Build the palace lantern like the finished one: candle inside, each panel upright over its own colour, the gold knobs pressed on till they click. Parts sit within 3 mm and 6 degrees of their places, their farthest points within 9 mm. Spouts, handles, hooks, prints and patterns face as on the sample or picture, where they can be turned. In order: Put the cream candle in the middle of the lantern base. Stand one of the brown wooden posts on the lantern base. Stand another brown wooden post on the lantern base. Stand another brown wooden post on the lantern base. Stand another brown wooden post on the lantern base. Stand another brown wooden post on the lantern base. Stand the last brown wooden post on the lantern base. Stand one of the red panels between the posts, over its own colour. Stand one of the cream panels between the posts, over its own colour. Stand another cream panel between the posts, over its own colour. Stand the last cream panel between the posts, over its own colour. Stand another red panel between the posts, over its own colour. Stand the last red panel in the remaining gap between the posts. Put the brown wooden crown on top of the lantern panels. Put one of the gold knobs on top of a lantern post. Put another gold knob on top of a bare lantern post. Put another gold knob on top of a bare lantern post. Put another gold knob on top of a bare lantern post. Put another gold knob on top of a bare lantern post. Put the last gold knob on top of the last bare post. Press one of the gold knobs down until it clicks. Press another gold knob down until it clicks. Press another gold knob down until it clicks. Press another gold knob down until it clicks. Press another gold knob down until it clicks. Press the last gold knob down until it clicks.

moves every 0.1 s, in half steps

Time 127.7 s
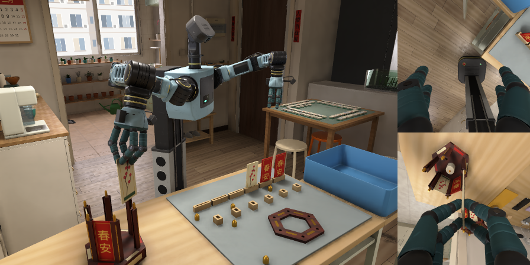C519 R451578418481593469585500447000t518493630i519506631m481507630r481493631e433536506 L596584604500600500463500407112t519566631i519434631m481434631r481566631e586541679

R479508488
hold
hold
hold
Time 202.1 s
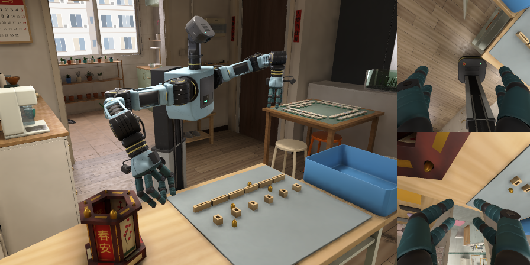C519 R477608422545586477543501590032t519476631i519524631m481524631r481476631e427560507 L596584604500600500463500407112t519566631i519434631m481434631r481566631e586541679

R632562580505446510500
R632560580505446510500
R632560580504446511500e546506458 Le501502498
R632560580502448510500
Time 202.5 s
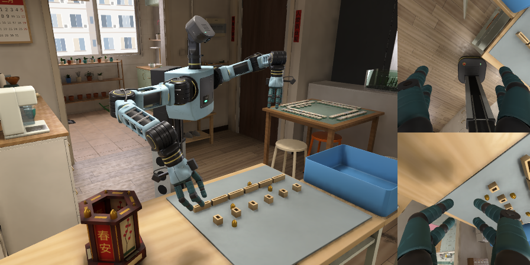C519 R501620436544590494512500599032t519476631i519524631m481524631r481476631e433560501 L596584604500600500463500407112t519566631i519434631m481434631r481566631e586541679

R630560578501450508500
R626562577501456508500
R621564573499462507500
R596566560498470506500
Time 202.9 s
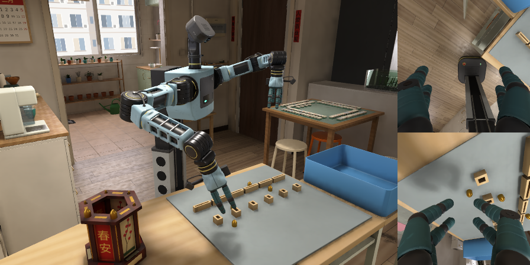C519 R524631449538592506484500599032t519476631i519524631m481524631r481476631e445560492 L596584604500600500463500407112t519566631i519434631m481434631r481566631e586542679

R565566544499480504500
R532546524
hold
hold
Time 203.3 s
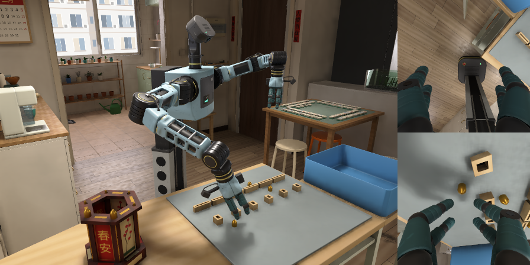C519 R532640455536593509475500597032t519476631i519524631m481524631r481476631e453561489 L596584604500600500463500407112t519566631i519434631m481434631r481566631e586542679

R499498502
hold
R500500500
R498510499498500499500
